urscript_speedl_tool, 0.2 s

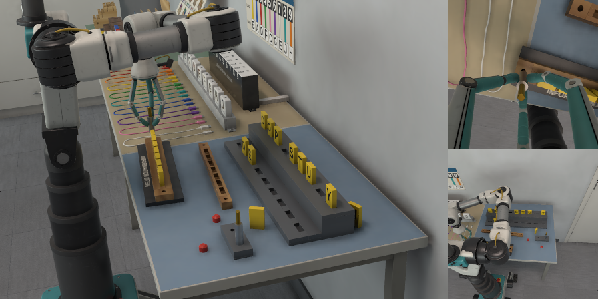R -267 720 1800, 0 100 1, -4 1 -100, 13, tips 0 -14 200, 11 6 200, -11 6 200. Base. Camera 813, -3 42 91, 100 6 0

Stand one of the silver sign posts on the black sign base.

speedl(in_tool([0.003, 0.004, 0.019, 0.05, -0.01, 0.00]), a=5)
rq_move(254)
set_thumb([0.000, 0.000, 0.000])
set_index([0.000, 0.000, 0.000])
set_middle([0.000, 0.000, 0.000])
set_base([0.000, 0.000, 0.00])
